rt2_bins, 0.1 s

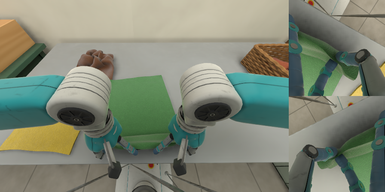R 219 -109 58, -11 -8 -99, 93 34 -13, 0, tips 0 -8 120, 80 0 120, 0 5 119, -76 0 122. L 211 104 59, -12 8 -99, -95 26 14, 1, tips 0 7 120, 81 0 120, 0 -8 120, -75 0 122. Base. Head 0 54. Camera 148 0 395, 58 0 -81, 0 -100 0

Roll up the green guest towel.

0 133 128 129 123 139 127 255 128 128 128 128 128 128 128 128 128 128 128 128 133 128 129 131 138 131 255 128 128 128 128 128 128 128 128 128 128 128 128 128 128 128 128 128
